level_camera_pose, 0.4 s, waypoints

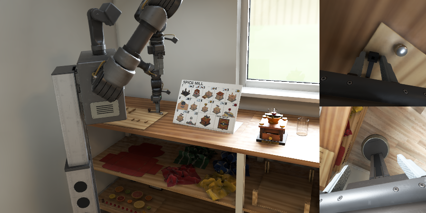R -23 288 1377, 0 100 0, 20 0 -98, 110. L -58 732 2045, 0 100 0, -17 0 -99, 35. Base. Camera 755, -2 33 95, 100 6 0
R494572594500600500520500402110 L485683761500600500483500401035 B500500500

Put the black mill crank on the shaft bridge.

L485683761500600500483500401000
